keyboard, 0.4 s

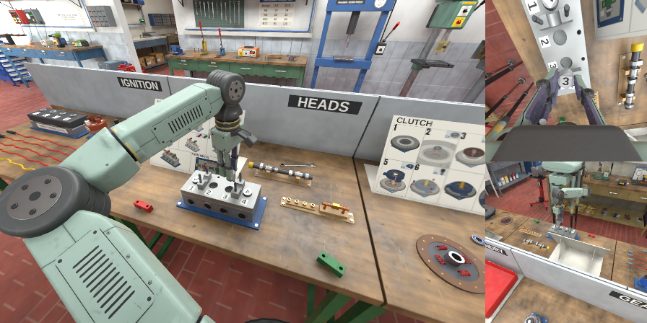R -39 375 441, 0 100 -1, 54 1 84, 28. Base. Head 18 38. Camera 553, 0 62 79, 100 0 0

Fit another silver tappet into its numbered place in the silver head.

> a4 f31 w1 x28
